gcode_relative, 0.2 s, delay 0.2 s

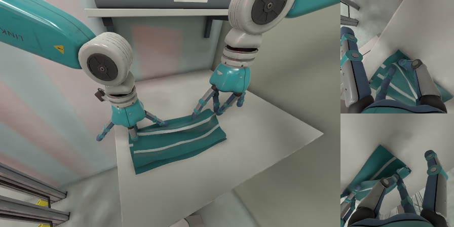R 391 -171 88, 0 0 -100, -97 -23 0, 0, tips 0 -5 125, 76 0 121, 0 5 127, -75 0 122. L 386 73 22, 6 1 -100, 98 19 6, 12, tips 0 13 123, 96 0 109, 0 -13 123, -93 0 112. Base. Head -6 42. Camera 160 -9 296, 74 -8 -67, -10 -99 0

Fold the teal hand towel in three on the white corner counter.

T2 G91 G1 X0.0 Y0.0 Z0.0 A0.0 B0.0 C0.0 S0.0
T2 M100 (thumb) 0.0 -2.3 0.0
T2 M100 (middle) 0.0 3.3 0.3
